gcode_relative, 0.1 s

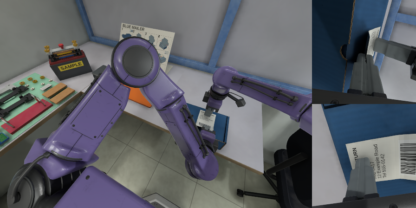R 566 -10 86, 0 0 -100, -100 -5 0, 0. L 477 -20 87, 91 3 -40, 40 1 91, 0. Base. Camera 120 37 575, 59 31 -75, 46 -89 0

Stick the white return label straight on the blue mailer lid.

T2 G91 G1 X-0.2 Y0.5 Z0.1
